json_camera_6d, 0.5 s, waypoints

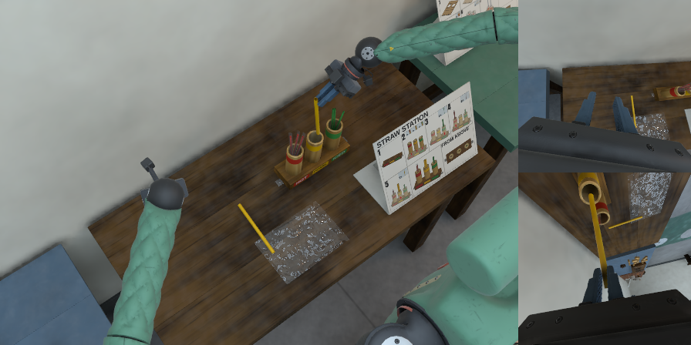R 186 -219 1842, -65 62 44, 45 78 -44, 10. L -254 47 1611, -18 -4 98, 95 -28 16, 32. Base. Camera 1876, 0 -48 -87
{"right": {"position": [0.186, -0.219, 1.842], "rotation": [0.612, 0.086, 0.786, 0.450, 0.780, -0.435], "gripper": 0.010}, "left": {"position": [-0.254, 0.047, 1.611], "rotation": [-0.271, -0.958, -0.091, 0.946, -0.282, 0.156], "gripper": 0.032}, "base": [0.000, 0.000, 0.000]}

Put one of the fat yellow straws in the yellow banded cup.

{"right": {"position": [0.186, -0.170, 1.930], "rotation": [0.613, 0.087, 0.785, 0.448, 0.780, -0.437], "gripper": 0.000}, "left": {"position": [-0.254, 0.047, 1.611], "rotation": [-0.271, -0.958, -0.091, 0.946, -0.283, 0.156], "gripper": 0.032}, "base": [0.000, 0.000, 0.000]}
